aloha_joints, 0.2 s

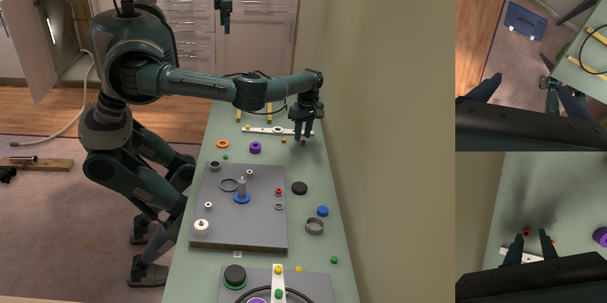R joints 89 28 -103 69 -86 78 -69, 566 -182 45, 0 0 -100, -94 -34 0, 31. L joints -17 114 26 106 113 -90 25, 387 402 249, 0 0 -100, 0 -100 0, 110. Torso joints 272. Base. Camera 145 -1172 741, 13 80 -59, 99 -16 0
[-0.299, 1.984, 0.446, 1.847, 1.980, -1.574, 0.430, 1.00, 1.550, 0.494, -1.789, 1.212, -1.504, 1.354, -1.204, 0.28, 0.272, 0.000, 0.000, 0.000]

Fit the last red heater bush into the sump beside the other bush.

[-0.299, 1.983, 0.446, 1.847, 1.981, -1.574, 0.430, 1.00, 1.539, 0.458, -1.785, 1.156, -1.505, 1.349, -1.222, 0.28, 0.272, 0.000, 0.000, 0.000]
